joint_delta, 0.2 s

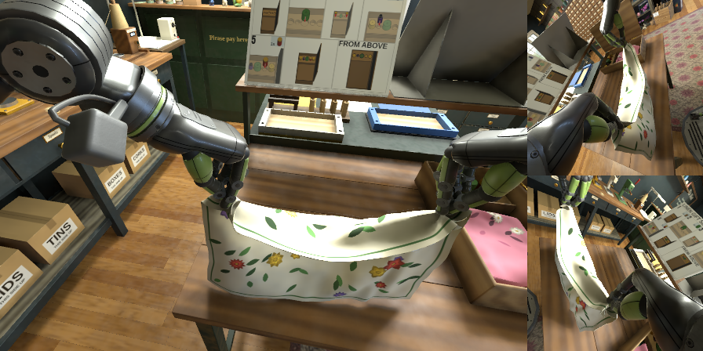R joints 135 83 -98 130 109 -77 18, 335 -236 295, 1 0 -100, 83 56 1, 0, tips 14 46 123, 22 50 125, 2 49 126, -13 47 122, -27 49 109. L joints 129 46 -96 123 114 -59 15, 340 76 297, 2 0 -100, -43 90 -1, 0, tips 13 -54 120, 21 -47 124, 1 -56 128, -13 -47 122, -28 -49 109. Torso joints 357. Base. Head 0 40. Camera 106 24 538, 76 -1 -64, 0 -100 2

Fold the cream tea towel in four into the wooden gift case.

R479529482518474520482500t504525487i497484492m503490494r500500500l500500500 L484501477524462530517500t506482489i499511494m503515492r500499500l500500500 T499 B500500500
